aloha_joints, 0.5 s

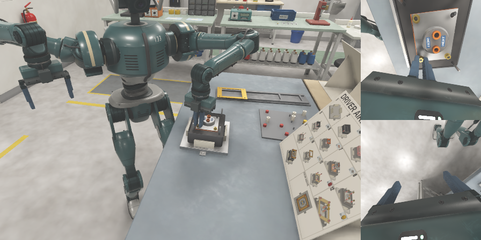R joints 41 115 -20 132 -60 94 -161, 250 -379 235, 0 0 -100, -18 98 0, 110. L joints 100 33 -104 110 -85 79 -164, 413 101 89, 1 -1 -100, 86 52 0, 10. Torso joints 381. Base. Camera 1041 -309 604, -74 38 -56, 46 89 1
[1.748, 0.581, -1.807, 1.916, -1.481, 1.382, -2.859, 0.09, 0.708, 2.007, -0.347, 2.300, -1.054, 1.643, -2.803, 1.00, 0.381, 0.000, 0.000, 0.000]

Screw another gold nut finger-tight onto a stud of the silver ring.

[1.749, 0.584, -1.809, 1.918, -1.481, 1.381, -2.835, 0.23, 0.708, 2.007, -0.346, 2.301, -1.054, 1.643, -2.802, 1.00, 0.381, 0.000, 0.000, 0.000]
